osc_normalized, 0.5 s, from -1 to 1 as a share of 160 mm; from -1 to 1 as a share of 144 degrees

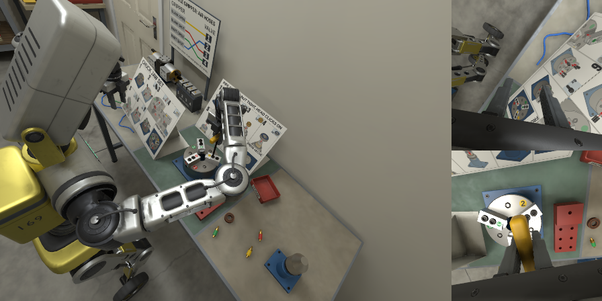R 510 -125 225, 0 0 -100, 7 -100 0, 17. L 309 270 212, 0 0 -100, 94 35 0, 43. Base. Camera 54 -445 820, 57 33 -75, 69 -69 21

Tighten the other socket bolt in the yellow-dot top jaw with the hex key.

[0.001, 0.001, -0.039, -0.001, 0.000, 0.137, 0.99, 0.000, 0.000, 0.000, 0.000, 0.000, 0.000, 0.22, 0.000, 0.000, 0.000]
